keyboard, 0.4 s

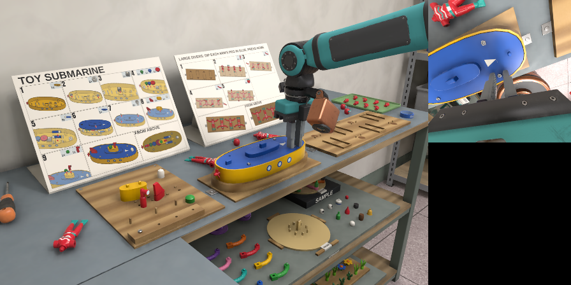R 213 391 961, 0 100 0, 87 0 49, 16. Base. Camera 460, 0 38 93, 100 1 0

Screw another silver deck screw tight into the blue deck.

> e2 x16
